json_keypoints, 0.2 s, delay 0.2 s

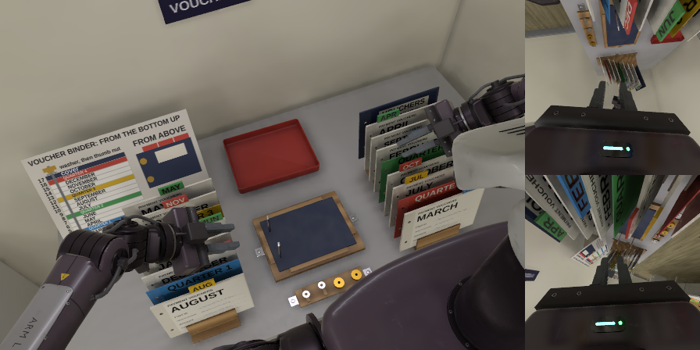R 475 -231 279, 26 75 -61, -90 -3 -43, 16. L 391 199 314, 10 -78 -62, 98 -4 21, 25. Base. Camera 6 198 1034, 56 -12 -82, -33 -94 -9
{"right": {"points": [443.4, -320.6, 351.9, 491.0, -230.3, 286.4, 458.6, -231.4, 271.1]}, "left": {"points": [379.4, 292.5, 388.2, 413.5, 198.1, 318.7, 369.5, 200.0, 309.1]}, "base": [0.0, 0.0, 0.000]}

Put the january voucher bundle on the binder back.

{"right": {"points": [469.6, -224.6, 326.8, 499.8, -114.6, 285.3, 483.0, -126.9, 256.0]}, "left": {"points": [352.4, 266.4, 339.2, 395.3, 153.5, 321.2, 365.0, 156.2, 288.0]}, "base": [0.1, -0.1, 0.000]}
